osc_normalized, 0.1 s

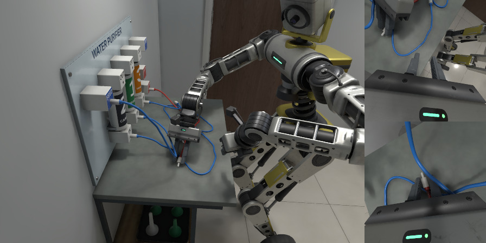R 499 198 17, 25 55 -80, 91 -42 0, 21. L 337 254 96, 11 -55 -83, -98 -20 0, 30. Base. Camera 556 849 616, -9 -83 -55, -100 10 1

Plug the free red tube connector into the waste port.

[-0.007, -0.012, 0.000, 0.000, 0.000, 0.000, 0.61, 0.000, 0.000, 0.000, 0.000, 0.000, 0.000, 0.46, 0.000, 0.000, 0.000]
